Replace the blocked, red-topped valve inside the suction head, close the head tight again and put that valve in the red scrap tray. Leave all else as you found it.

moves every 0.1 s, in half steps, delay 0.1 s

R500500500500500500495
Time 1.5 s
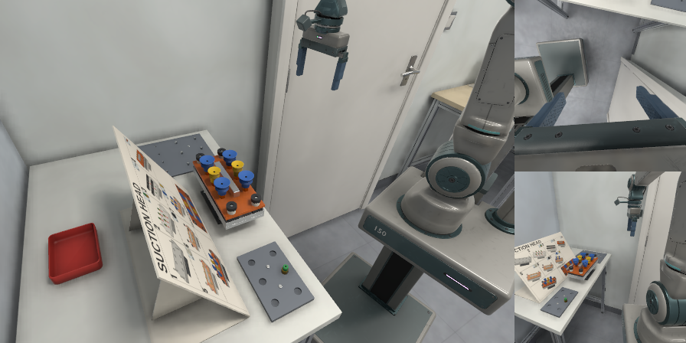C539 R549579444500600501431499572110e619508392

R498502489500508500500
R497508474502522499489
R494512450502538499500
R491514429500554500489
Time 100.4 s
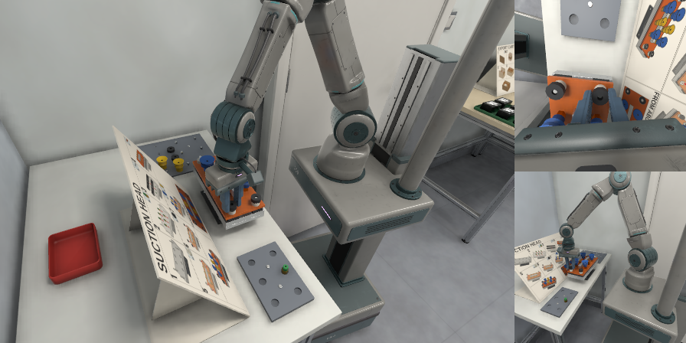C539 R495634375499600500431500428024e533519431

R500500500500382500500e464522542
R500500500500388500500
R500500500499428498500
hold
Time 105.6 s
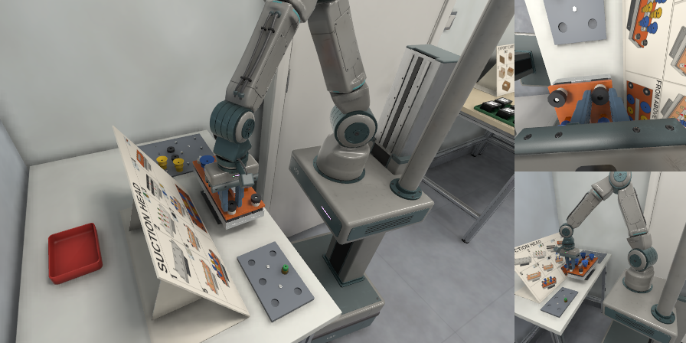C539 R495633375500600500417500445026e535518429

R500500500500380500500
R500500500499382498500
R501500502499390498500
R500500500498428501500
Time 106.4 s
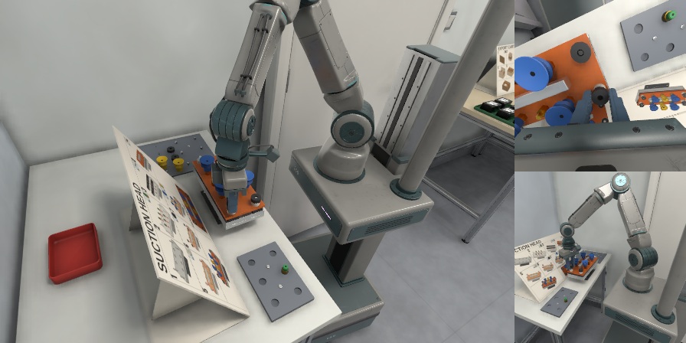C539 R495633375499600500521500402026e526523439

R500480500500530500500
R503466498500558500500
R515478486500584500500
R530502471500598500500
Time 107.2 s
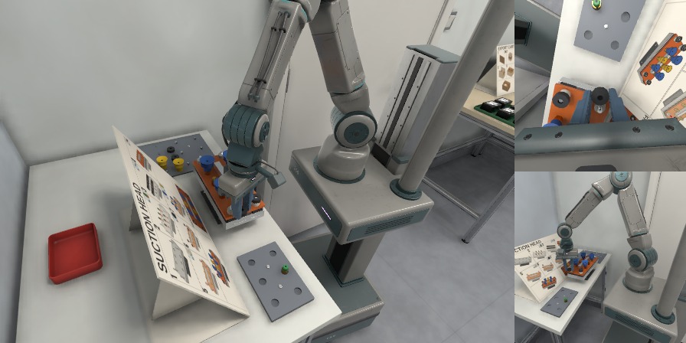C539 R503633368499600500433499426026e535518427

R539552463500606500500
R535554468500604500500
R528558472500604500500
R520560479500598500500
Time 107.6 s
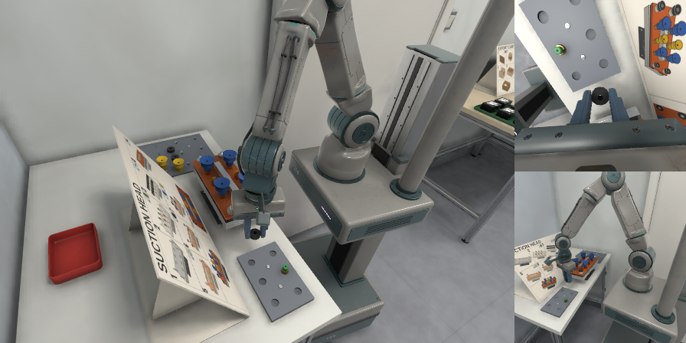C539 R511644360499600500400499493026e535520414

R512552488500562500500
R505538497500524500500
R501520502
hold
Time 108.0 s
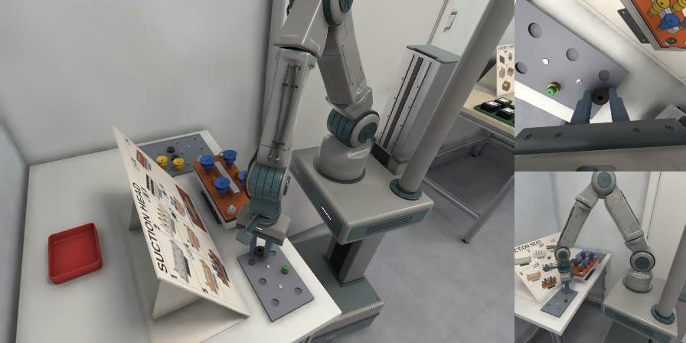C539 R514655357500600501408499539026e533524403

R500502500
hold
R500502500500500500512
hold
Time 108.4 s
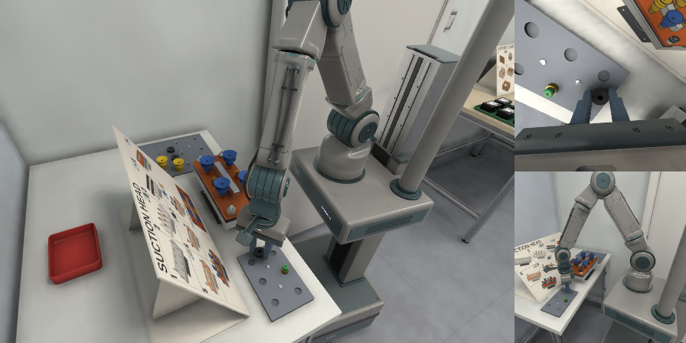C539 R514655357499600500408499539026e533524403

hold
hold
R500494500
R500472500
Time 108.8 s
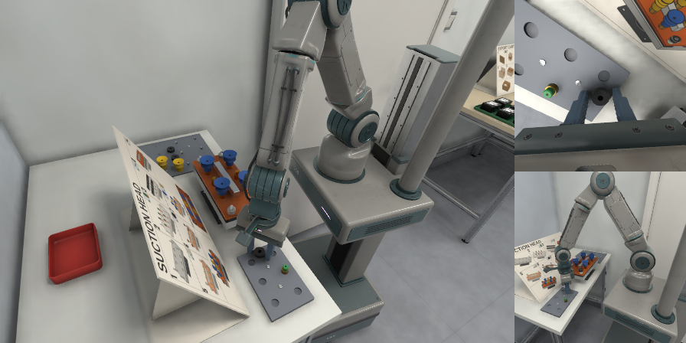C539 R514655357499600500408499539038e533524403

R499448503500508500500e520474535
R499432510498546501500
R496428516500588500500
R496432525500610500500
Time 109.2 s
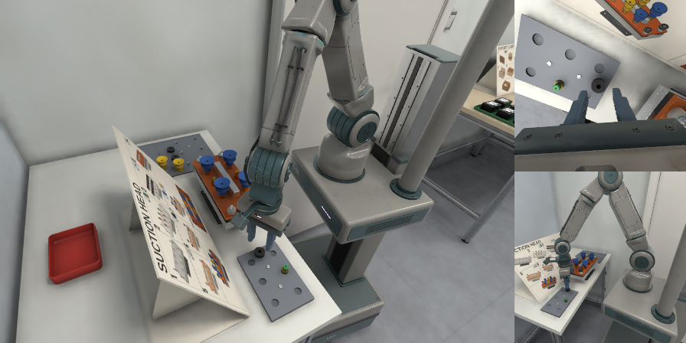C539 R513644359499600500419499559038e538520408

R495436535500614500500
R495442547500614500500
R494448554500614500500
R492458562500614500500
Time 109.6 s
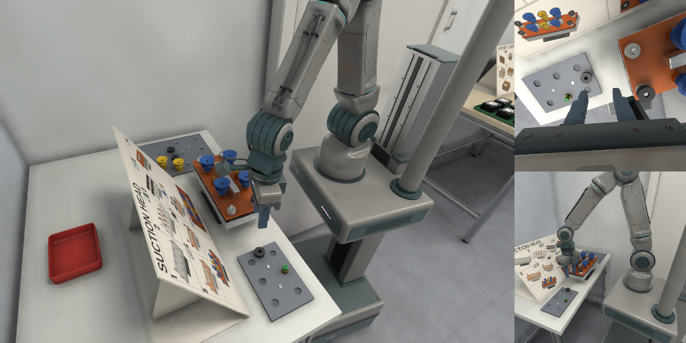C539 R512631367499600500489500599038e552513415

R492468565500612500500
R492486565500612500500
R492500558500606500500
R495504535500568500500
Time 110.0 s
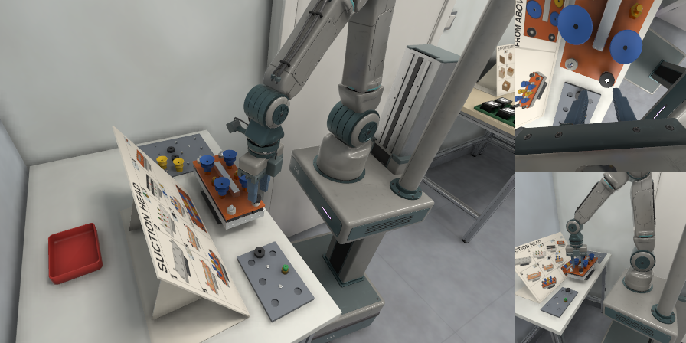C539 R511626380499600500566501576038e561509422

R498502513500526500500
hold
hold
R500508500500532500500
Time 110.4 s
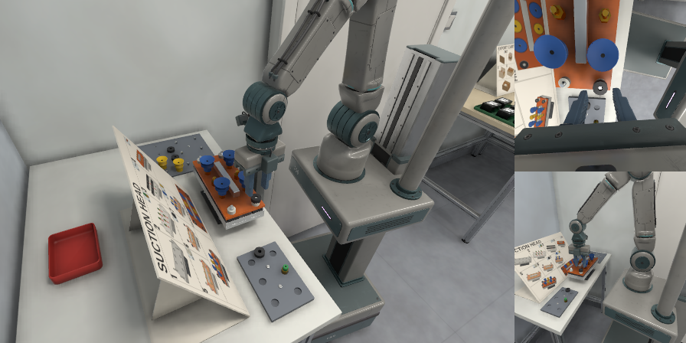C539 R510626383499600500580501560038e563509423

R500518500500568500500
R500522500500584500500
R500524500500584500500
R500526500500584500500
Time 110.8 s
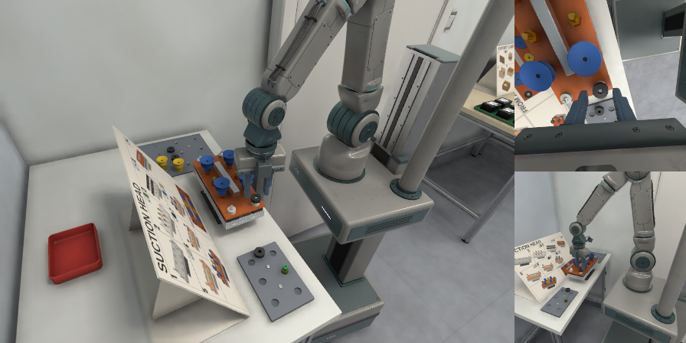C539 R510630383499600500598501518038e561510421

R498526501500578500500
R500518500500550500500
R500506500500518500462
R501500502500502500500
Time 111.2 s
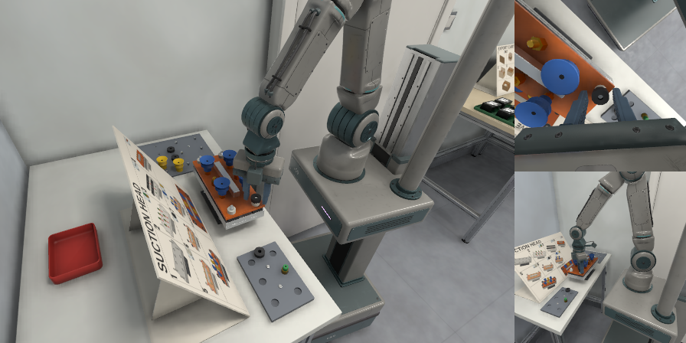C539 R510634383499600500596501473038e558511418

hold
hold
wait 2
R501500502500452500500
R501500502500404500500
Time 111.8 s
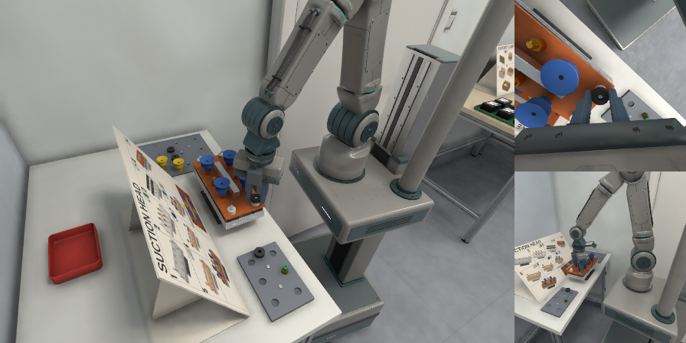C539 R510634383499600500596501473026e558511418

R501500502500380500500
R501500502500378500500
R501500502500380500500
R501500502500380500500
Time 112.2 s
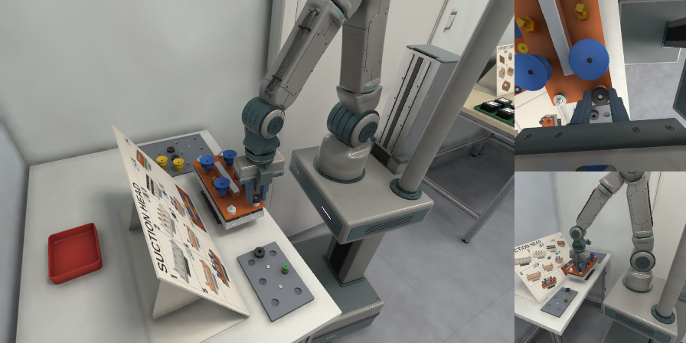C539 R510634383499600500588501548026e557511420

R501500502500380500500
R500500500500380500500
R500500500500380500500
R500500500500380500500
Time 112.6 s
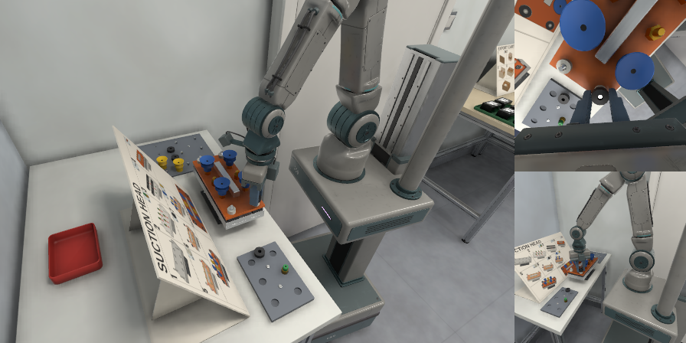C539 R510634383499600500520500598026e556511421

R500500500500380500500
R500500500500380500500
R500500500500380500500
R500500500500380500500e489502513
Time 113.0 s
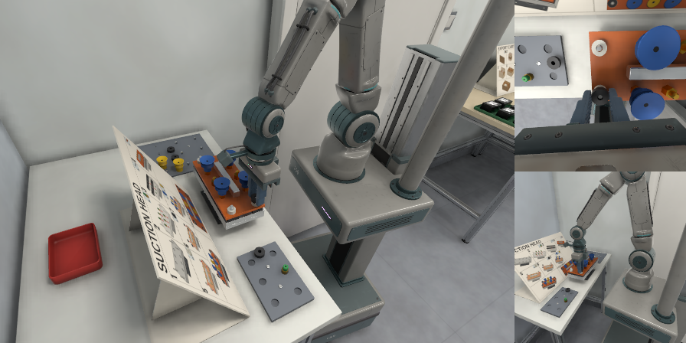C539 R510634383499600500446500584026e555511422

R500500500500380500500
R500500500500382500500
R500500500500380500500
R500500500500380500500
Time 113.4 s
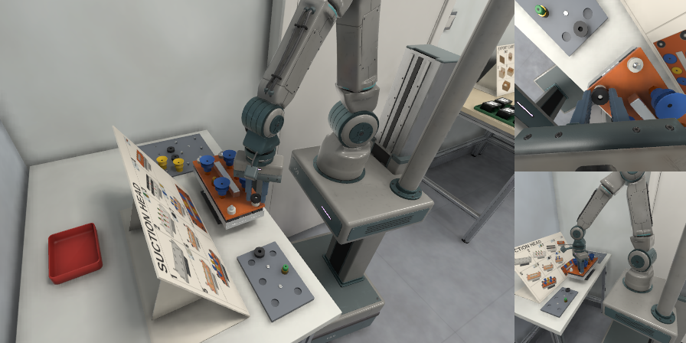C539 R510634383499600500400499502026e553511425

R500500500500380500500
R500500500500380500500
R500500500500380500500
R500500500500380500500
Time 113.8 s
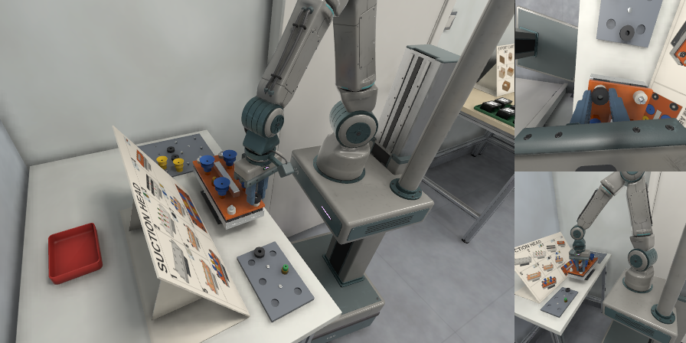C539 R510634383500600500434500425026e551511427

R500500500500380500500
R500500500500396500500
R500500500500478500500
R500500500500566500510
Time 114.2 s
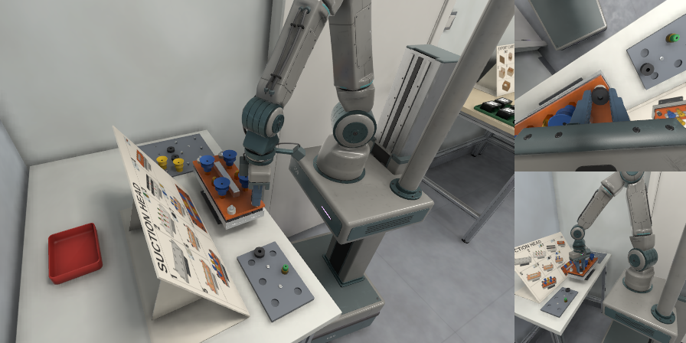C539 R510634383499600500511500401026e549512430

R500500500500610500509
R501500502500620500500
R501498502500620500500
R500498500500620500500
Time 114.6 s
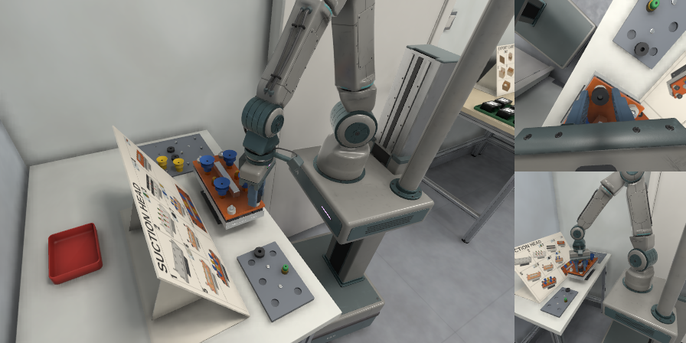C539 R510634383500600500450500413035e551511427

R500500500500620500500
R500500500500620500500
R500500500500620500500
R500500500500620500500
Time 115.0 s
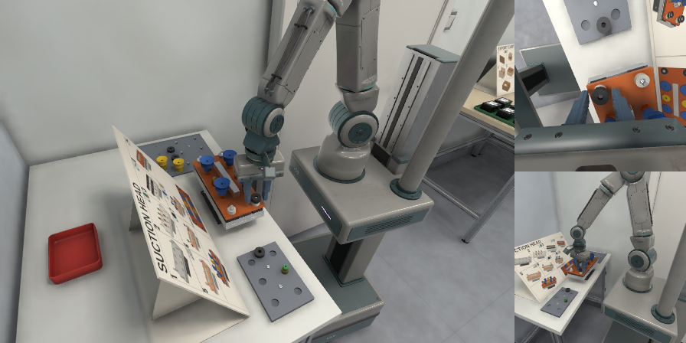C539 R510634383499600500402499482035e553511425

R500500500502620499500
R500500500502618499500
R500500500500618500500
R500500500500620500500
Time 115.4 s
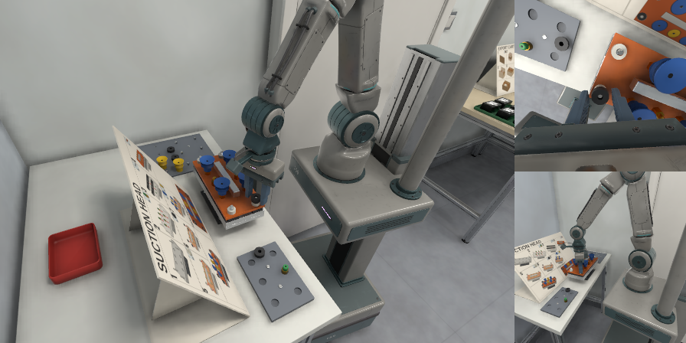C539 R510634383500600500423499564035e555511423

R500500500500620500500
R500500500500620500500
R500500500500620500500
R500500500500620500500
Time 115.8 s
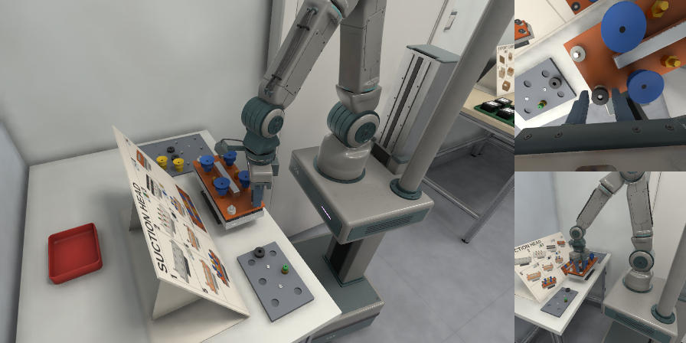C539 R510634383500600500489500599035e556511421

R500500500500620500500
R500500500500620500500
R500500500501620502500
R500500500501620502500
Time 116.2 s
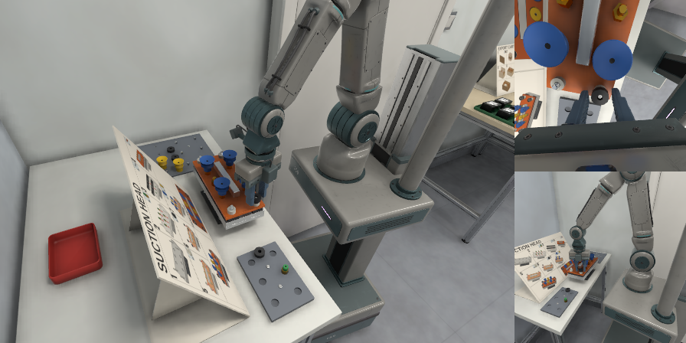C539 R510634383500600500577500564035e557511420

R500500500500618500500
R500500500500602500465e499500503
R498500501500522500500
R501500502500436500500
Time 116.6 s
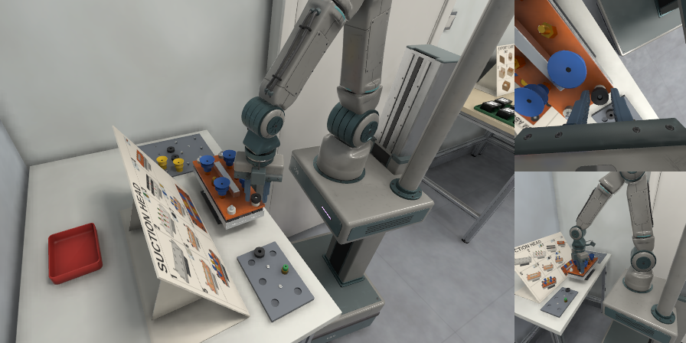C539 R510634383500600500599500487026e557511419

R501500502500390500500
R501500502500380500500
R500500500500378500500
R499500503500380500500
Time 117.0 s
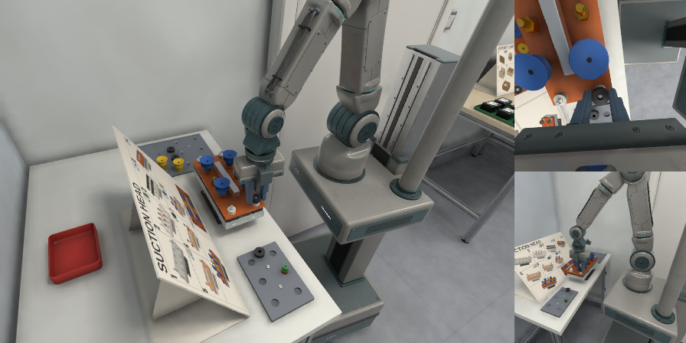C539 R510634383499600500588500548026e557511420

R499500503500380500500
R498500501500380500500
R498500501500380500500
R498500501500380500500
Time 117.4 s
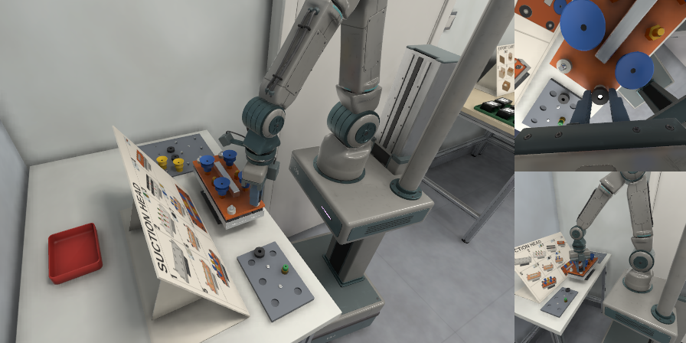C539 R510634383499600500530500595026e556511422

R498500501500380500500
R500500500500380500500
R500500500500380500500
R500500500500380500500
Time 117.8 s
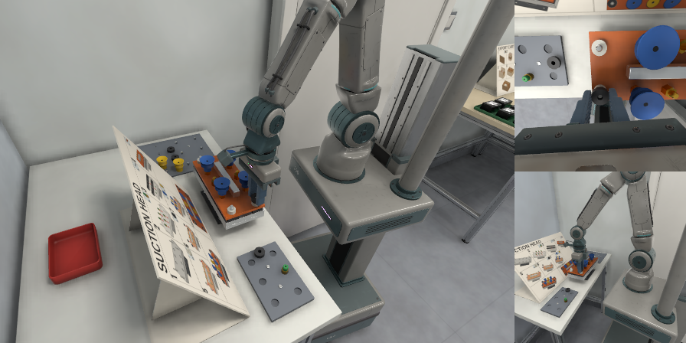C539 R510634383499600500437499578026e555511423

R500500500500380500500
R500500500500380500500
R500500500500380500500
R500500500500380500500
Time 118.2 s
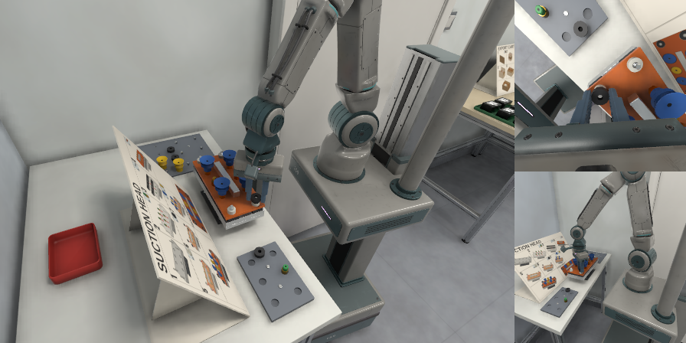C539 R510634383499600500400499502026e554511425

R500500500500380500500
R500500500500380500500
R502500499500382500500
R502500499500380500500
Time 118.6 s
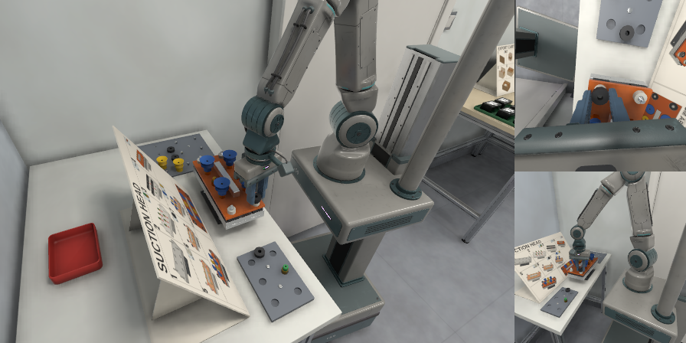C539 R510634383500600500434500425026e552511427

R502500499500380500500e483504519
R502500499500388500500
R502500499500428500500
hold
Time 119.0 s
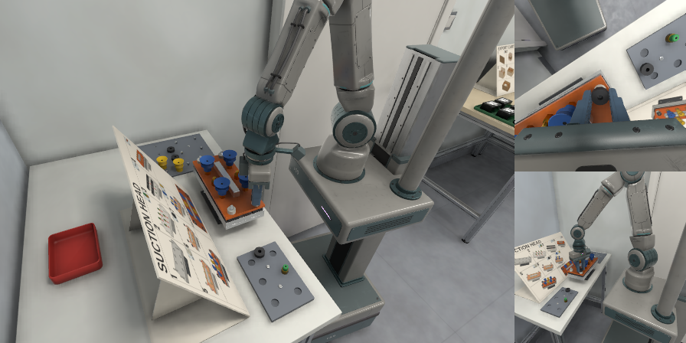C539 R510634383500600500513500401026e549512430

hold
hold
R501500502500548500510
R501500502500598500509
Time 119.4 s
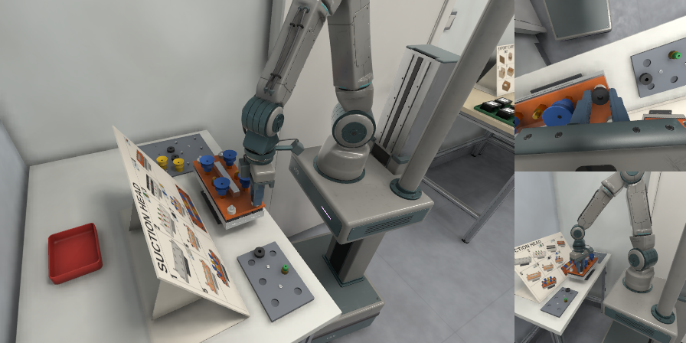C539 R510634383500600500525500403026e548512431

R502498499500620500500
R500498500500620500500
R498500501500620500500
R498500501500620500500
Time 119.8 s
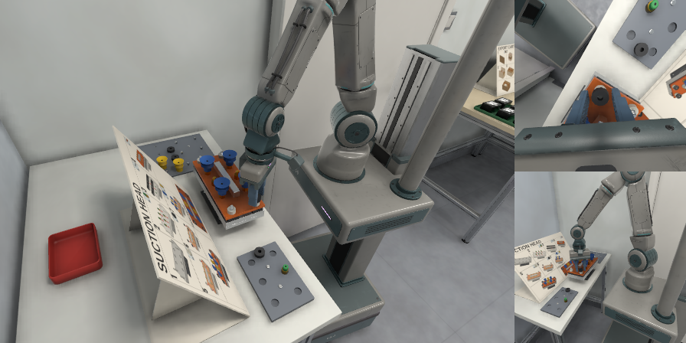C539 R510634383499600500451500413035e551511428

R500500500500620500500
R500500500500620500500
R500500500502620499500
R500500500500620500500
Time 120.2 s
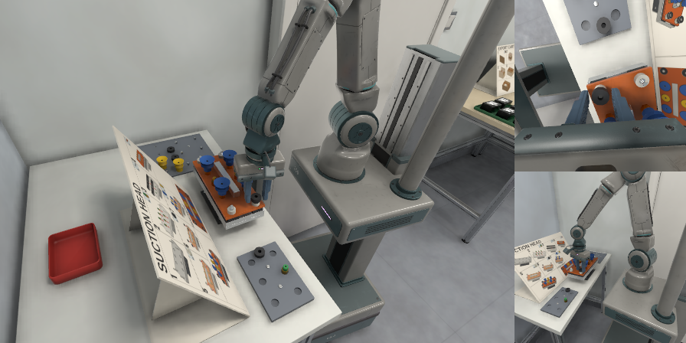C539 R510634383499600500402499482035e553511425

R500500500500620500500
R501500502500620500500
R500500500500620500500
R500500500500618500500
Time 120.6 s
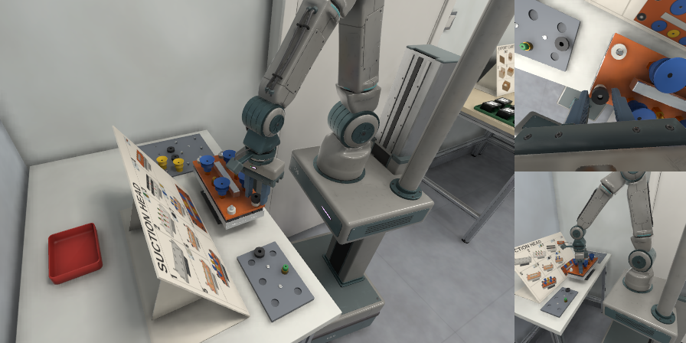C539 R510634383499600500424499564035e555511423

R500500500500618500500
R500500500500620500500
R500500500500620500500
R500498500500620500500
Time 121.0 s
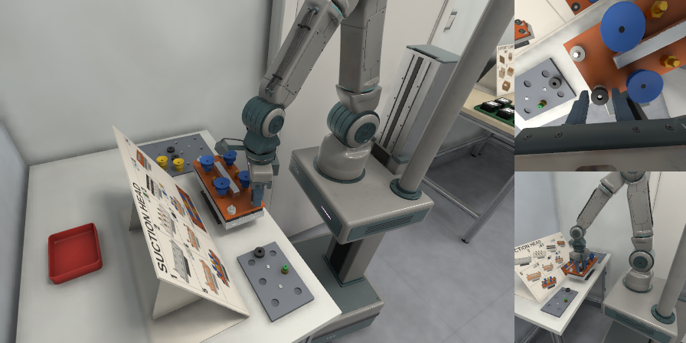C539 R510634383499600500500500600035e556511421

R500498500500620500500
R500500500500620500500
R500500500500618500500
R500500500500618500500
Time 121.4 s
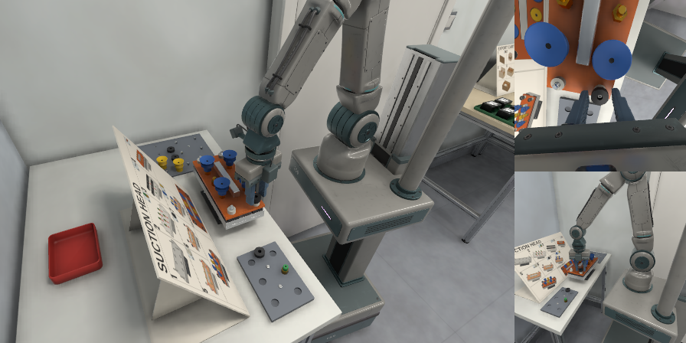C539 R510634383500600500577500564035e557511420

R500500500498620501500
R500500500500604500465
R500500500500524500500
R500500500500436500500
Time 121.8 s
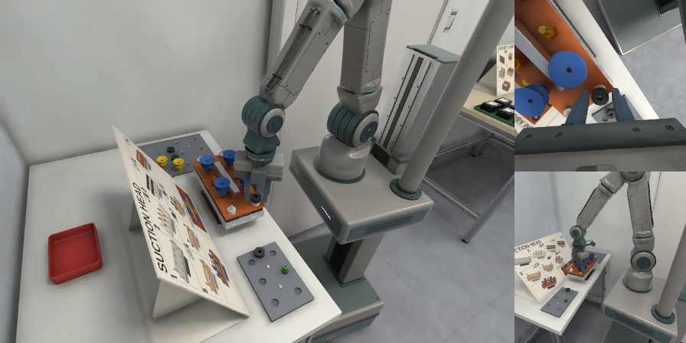C539 R510634383500600500599500487035e558511419

R500500500500388500500
R500500500500378500500
R500500500500380500500
R500500500500380500500
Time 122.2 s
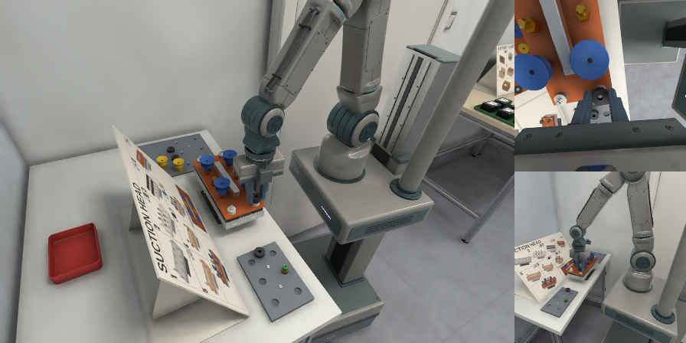C539 R510634383500600500592500538024e557511420

R502500499500380500500
R502500499500380500500e491500512
R500500500500380500500
R500500500500380500500
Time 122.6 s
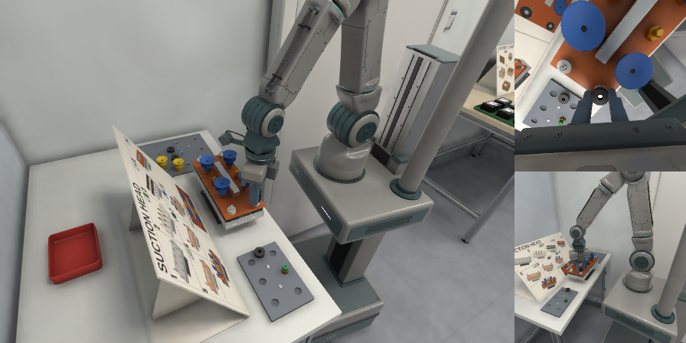C539 R510634383499600500520500598024e556511421

R501500502500380500500
R501500502500380500500
R501500502500380500500
R501500502500380500500
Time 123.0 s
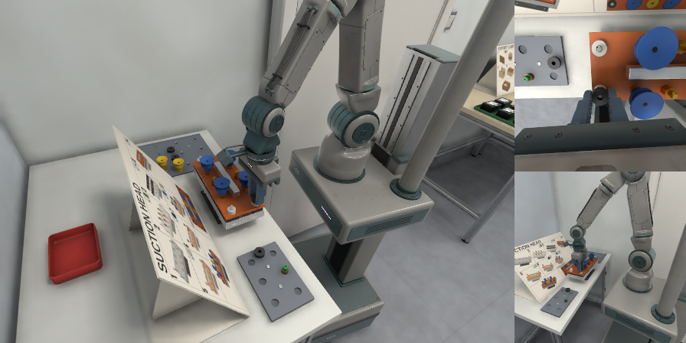C539 R510634383499600500437499578024e555511423

R501500502500380500500
R501500502500382500500
R501500502500382500500
R501500502500380500500
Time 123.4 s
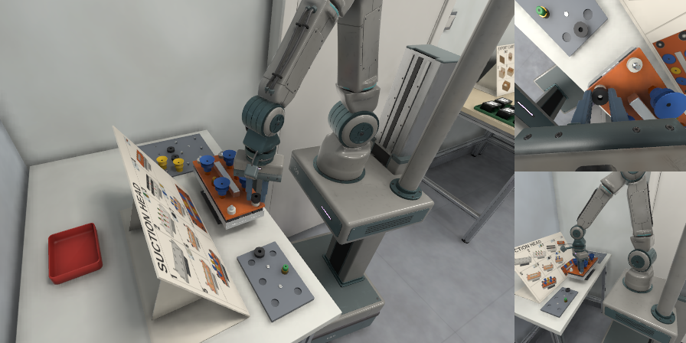C539 R510634383499600500400499502024e554511425

R501500502500380500500
R501500502500380500500
R499500503500380500500
R498500501500380500500
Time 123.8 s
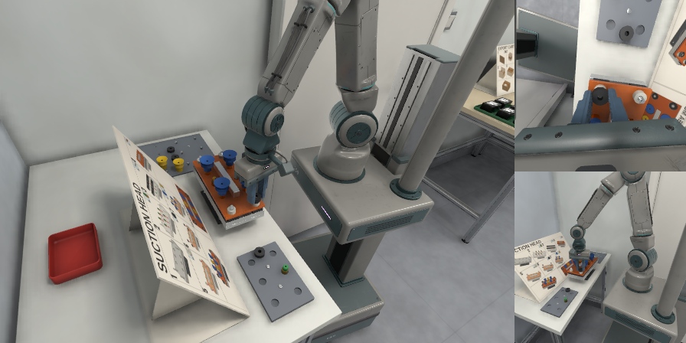C539 R510634383500600500434500425024e552511427

R498500501500380500500
R500500500500388500500
R500500500500428500500
hold
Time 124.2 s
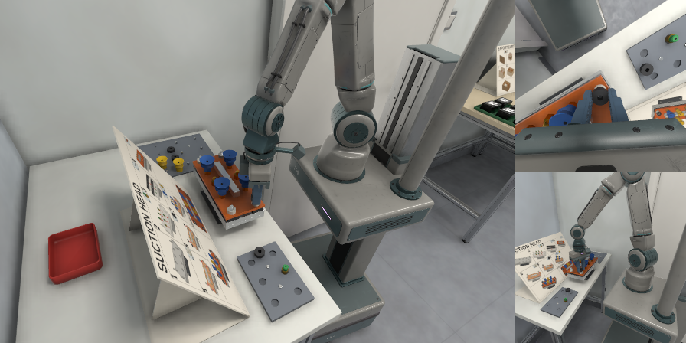C539 R510634383500600500513500401024e550512429

R500500500500496500500
hold
R500500500500508500511
R500500500500548500500
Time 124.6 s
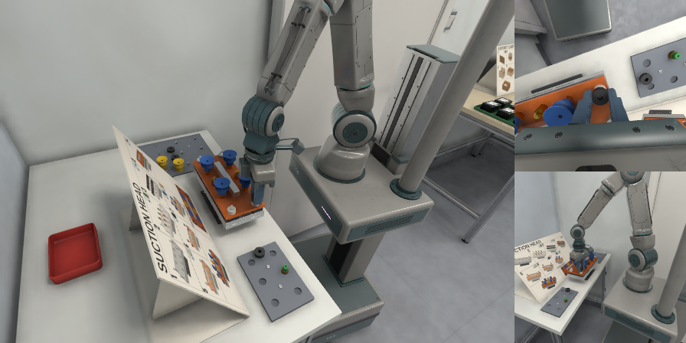C539 R510634383500600500525500403024e549512430

R500500500500592500500
R500500500500616500500
R500500500500620500500
R500500500500620500500
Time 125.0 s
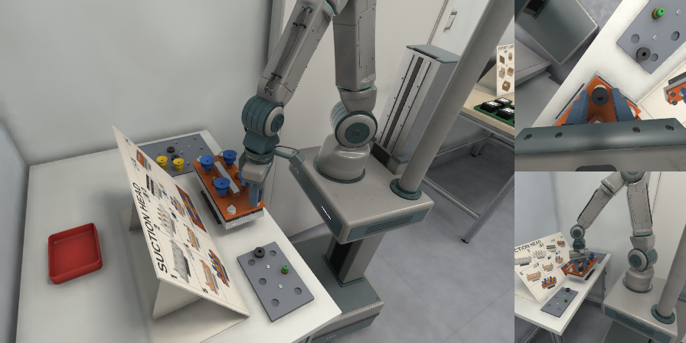C539 R510634383500600500460500408035e551511428

R500500500500618500500
R500500500500620500500
R500500500502620499500
R500500500502620499500
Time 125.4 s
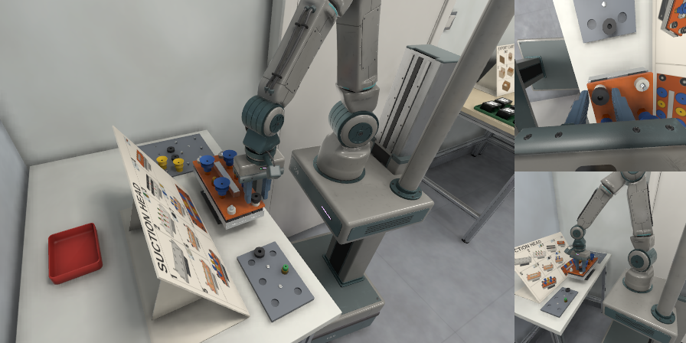C539 R510634383500600500404499472035e553511425

R500500500500620500500
R500498500500620500500
R501498502500618500500
R498500501500618500500
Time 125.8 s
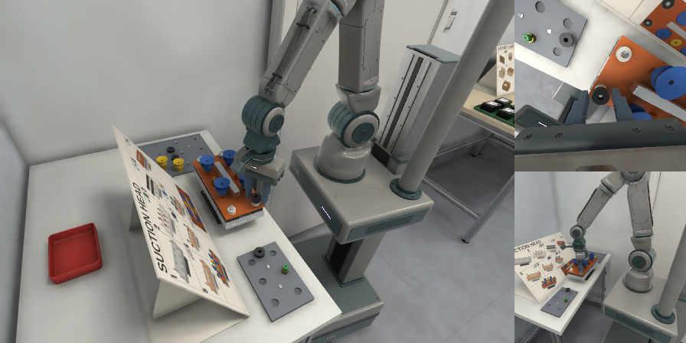C539 R510633383500600500417500556035e555511423

R500500500500620500500
R500500500500620500500
R500500500500620500500
R500500500500620500500
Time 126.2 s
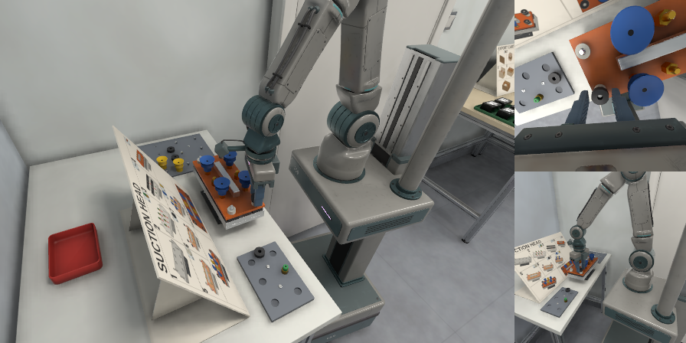C539 R510634383499600500489500599035e556511422

R500500500500620500500
R500500500500620500500
R500500500500618500500
R500500500500618500500
